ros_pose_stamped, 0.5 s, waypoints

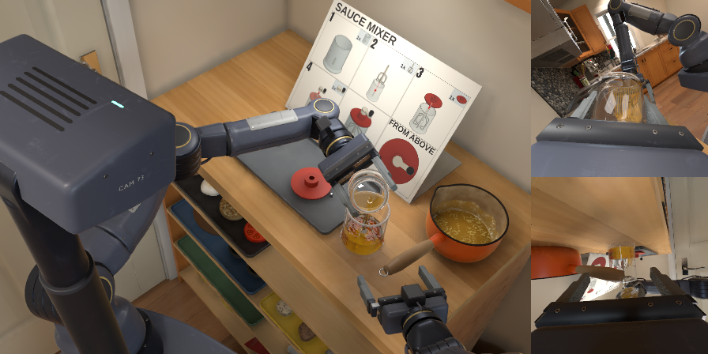R 438 -223 87, 68 63 -37, -68 74 0, 110. L 513 -128 188, -59 -81 0, -68 50 -54, 76. Base. Camera -186 -328 1065, 55 34 -76, 53 -85 0
right_pose: {position: {x: 0.4378, y: -0.2228, z: 0.0865}, orientation: {x: -0.301, y: 0.771, z: 0.204, w: 0.522}}
right_gripper: {position: 0.1098}
left_pose: {position: {x: 0.5128, y: -0.1282, z: 0.1881}, orientation: {x: 0.129, y: -0.697, z: 0.483, w: 0.514}}
left_gripper: {position: 0.0756}
base: {forward: 0.0000, left: 0.0000, turn_left: 0.000}

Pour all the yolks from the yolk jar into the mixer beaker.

right_pose: {position: {x: 0.4378, y: -0.2221, z: 0.0867}, orientation: {x: -0.301, y: 0.771, z: 0.204, w: 0.522}}
left_pose: {position: {x: 0.5023, y: -0.1327, z: 0.1850}, orientation: {x: 0.101, y: -0.762, z: 0.466, w: 0.437}}
left_gripper: {position: 0.0658}
base: {forward: 0.0005, left: 0.0003, turn_left: -0.001}
